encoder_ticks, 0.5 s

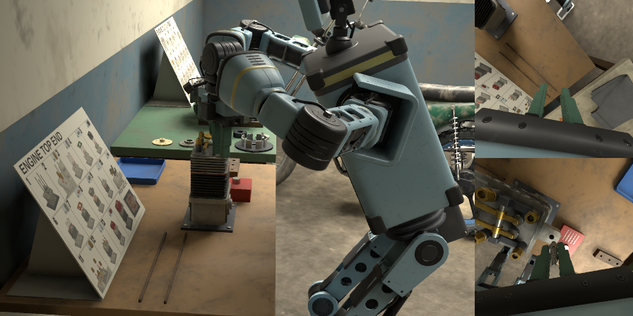R joints 133 29 -99 111 104 -85 -141, 439 -94 236, 0 0 -100, 64 -76 0, 15. L joints 129 69 -78 122 -73 108 -91, 390 333 315, 0 0 -100, -55 83 0, 25. Torso joints 411. Base. Camera 292 1693 760, 4 -95 -32, -100 -6 3
3564,2382,921,3307,3230,1086,446,15,3516,2837,1162,3431,1217,3278,1013,25,411,0,0,2048

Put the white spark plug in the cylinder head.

3547,2373,922,3303,3213,1095,402,0,3516,2837,1162,3432,1217,3278,1014,25,411,0,0,2048
